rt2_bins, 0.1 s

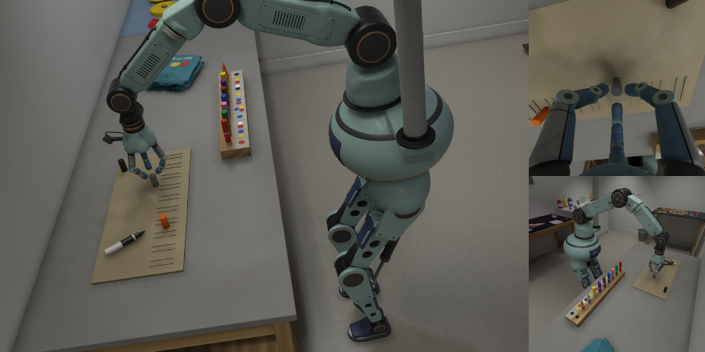R 613 19 847, 0 0 -100, -63 -78 0, 28, tips 0 -22 147, 19 11 146, -18 11 146. Base. Camera 226 1161 1720, 4 -77 -64, -99 5 -13

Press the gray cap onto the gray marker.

0 128 128 124 128 128 128 205 128 128 128 128 128 128 128 128 128 128 128 128
